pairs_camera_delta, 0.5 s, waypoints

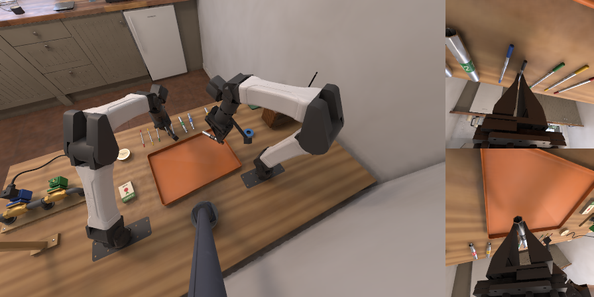R -9 -35 629, -40 53 75, -56 51 -65, 16. L -297 -100 780, -23 14 96, -85 44 -27, 5. Camera 630, 0 -52 -85

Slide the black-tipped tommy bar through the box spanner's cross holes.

R: position x=+0 y=+0 z=+0 rotation rx=-0.1 ry=+0.3 rz=+0.7 grip=-10 | L: position x=+9 y=-25 z=-61 rotation rx=-0.2 ry=+0.4 rz=-0.2 grip=-5
